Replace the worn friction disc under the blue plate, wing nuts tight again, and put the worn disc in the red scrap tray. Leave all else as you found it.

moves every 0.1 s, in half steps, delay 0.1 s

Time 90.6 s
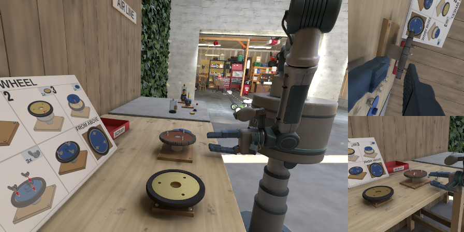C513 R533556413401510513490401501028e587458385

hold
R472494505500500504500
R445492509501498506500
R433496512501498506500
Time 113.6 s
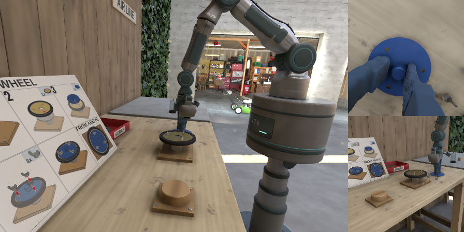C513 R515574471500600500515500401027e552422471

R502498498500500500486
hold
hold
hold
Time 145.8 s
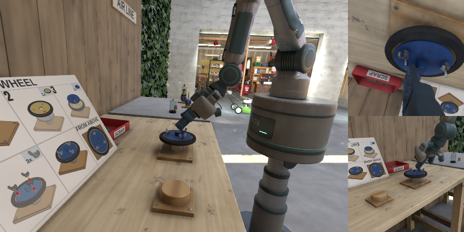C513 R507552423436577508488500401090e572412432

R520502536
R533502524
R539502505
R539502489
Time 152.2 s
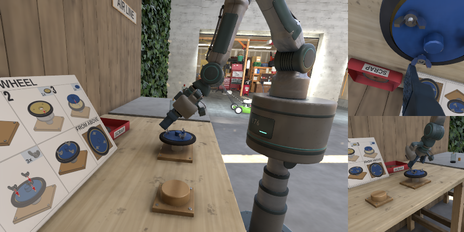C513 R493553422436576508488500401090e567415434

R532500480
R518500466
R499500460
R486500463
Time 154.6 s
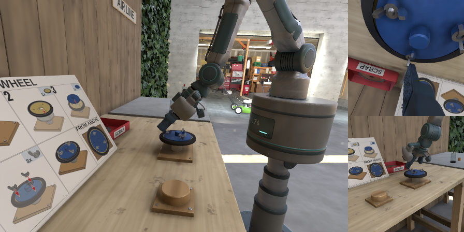C513 R491553419436577508488500401090e566417432

R535498522
R537498504
R534500484
R523500471
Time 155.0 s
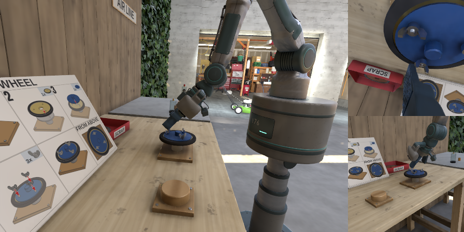C513 R497553423436576508488500401090e568415434

R506498463
R492498463
R478498470
R468500486
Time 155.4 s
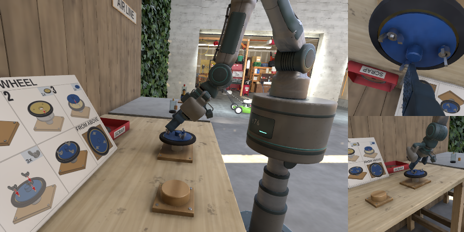C513 R498553417436576508488501401090e570415429

R464500506
R469500524
R486498538
R505496542
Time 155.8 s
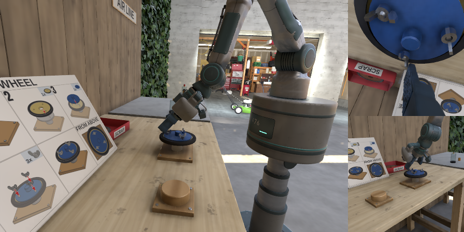C513 R492554416436577508488501401090e567417431

R522496536
R533498526
R537498506
R535500488
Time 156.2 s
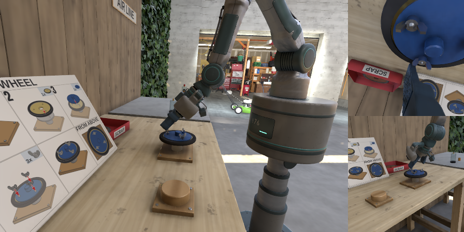C513 R495553423436576508488500401090e567415434

R525498471
R510498463
R492498463
R480498468
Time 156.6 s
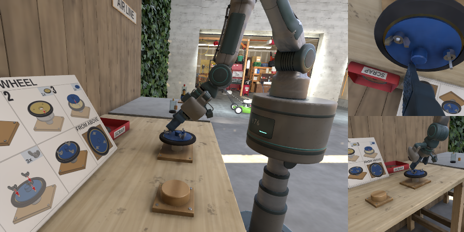C513 R499553420436576508488500401090e569415430

R470500483
R464500502
R466502522
R478500535
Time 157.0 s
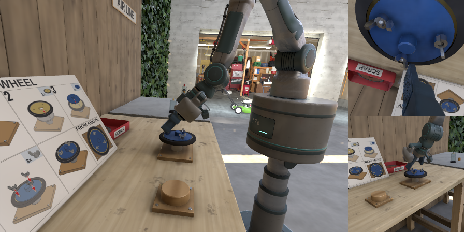C513 R495553415436576509488501401090e568417429

R496498537
R509496527
R524498519
R532500514
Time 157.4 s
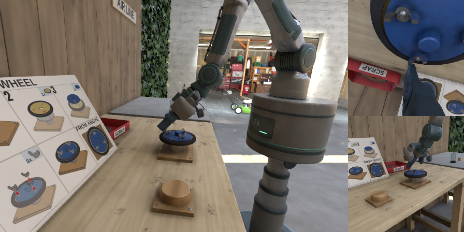C513 R491554421436576508488500401090e566417433

R529502509
hold
hold
hold
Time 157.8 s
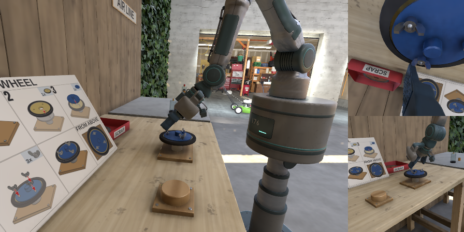C513 R494553423435576508488500401090e567416433

R502474502
R498450498
R518456480
R544488461
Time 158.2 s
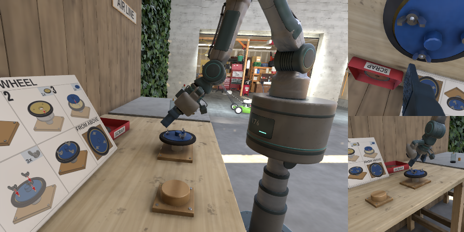C513 R494549422436576508488500401090e569412435

R562504444
R566506442
R562504447
R553504458
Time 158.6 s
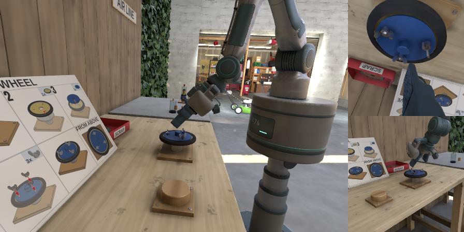C513 R505548412436576508488500401090e576411428

R531502476
R511500495
hold
hold
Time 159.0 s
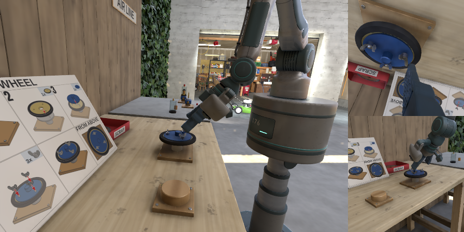C513 R512549406436576508488501401090e580411423

R500510502
R496524500
R483520496
R471506495
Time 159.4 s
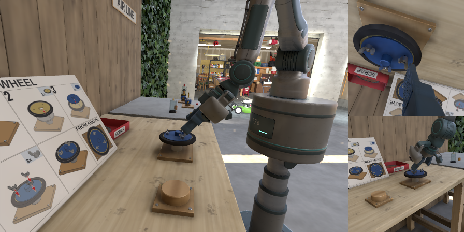C513 R512551406436576508488500401090e578413421

R469496508498500500500
R472494523
R484494534
R499494540
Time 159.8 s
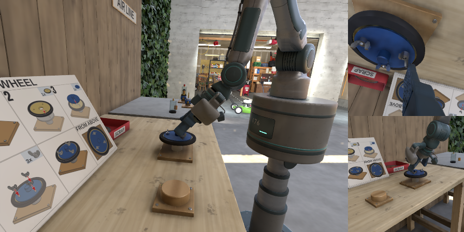C513 R505552407436577508488500401090e575415423

R517496538
R530498529
R535500510
R537502493
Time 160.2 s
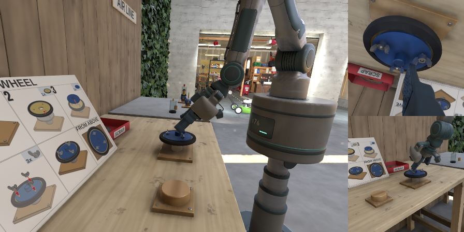C513 R507552414436576507488499401090e574413427

R529504476
R518504464
R497504462
R482502466
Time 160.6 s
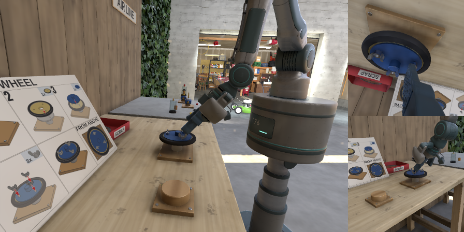C513 R513552411436576508488500401090e577413423

R468500482
R461498497
R468496518
R480496533
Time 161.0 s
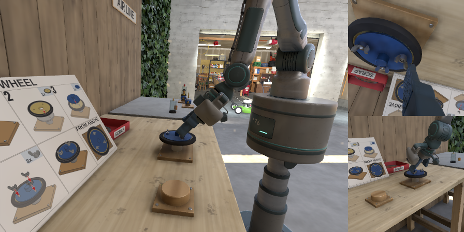C513 R507553406436576508488500401090e576415422

R499494540
R515494541
R528496531
R534500516
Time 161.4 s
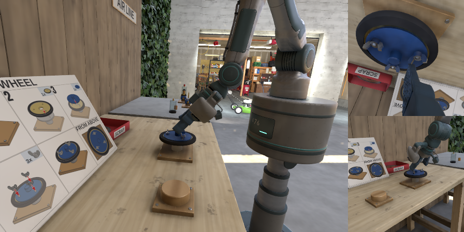C513 R505552411436577507488500401090e574413426

R535502494
R533504478
R518502466
R501502462
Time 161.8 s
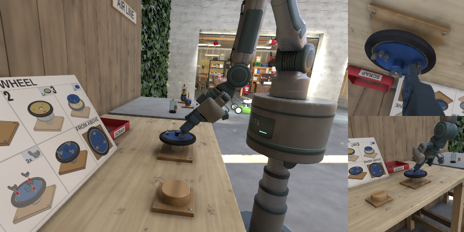C513 R511552413436576507488500401090e576413424

R484500468
R469500478
R463498496
R463498514
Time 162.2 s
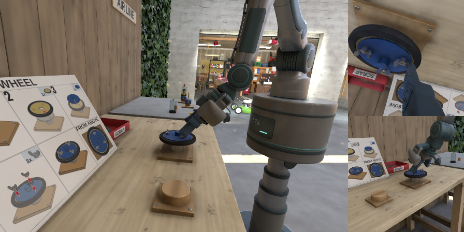C513 R510553406436576508488500401090e577415421

R478496531
R495492539
R513492539
R526496533
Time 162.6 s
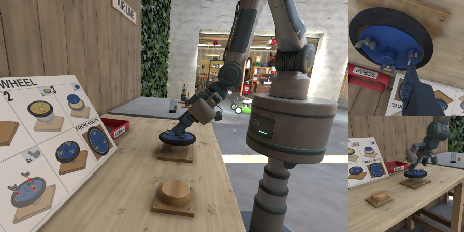C513 R504553409436577508488500401090e574414425

R534500516
R538502499
R534504480
R522502467
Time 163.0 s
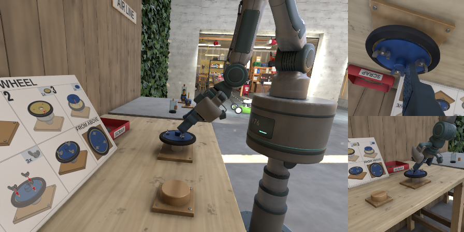C513 R510553413436576507488499401090e575413425

R501502462
R486500465
R471498477
R463498492
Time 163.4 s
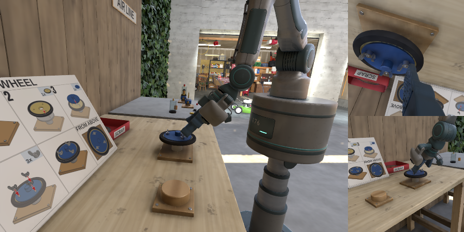C513 R512553407436576508488500401090e577414421

R463498513
R473498529
R493496539
R511492541
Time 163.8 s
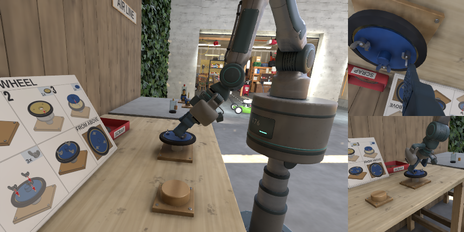C513 R505553408436577508488500401090e574415423

R524494533
R533498520
R536500500
R534504484
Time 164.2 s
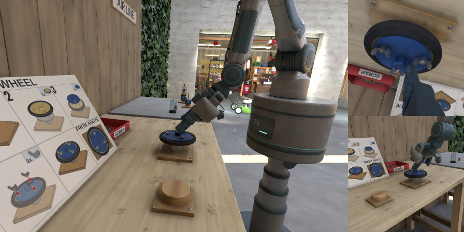C513 R508552414436576507488499401090e574413426

R524504469
R507502461
R488500465
R475500473
